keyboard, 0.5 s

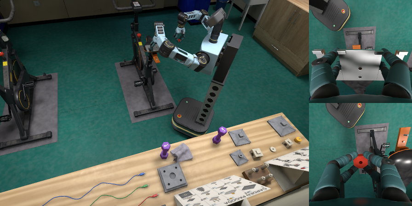R 275 982 1565, 0 100 0, -97 0 -24, 10, tips 19 -13 131, 19 14 131, -19 14 131, -19 -13 131. L 67 981 1406, 0 100 1, -97 1 -25, 90, tips 18 53 132, 19 -54 132, -19 -55 132, -19 54 132. Base. Camera 1206, 3 78 62, 100 -4 0

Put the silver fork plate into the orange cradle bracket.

R> x3 L> x15 B 4 -18 3.6
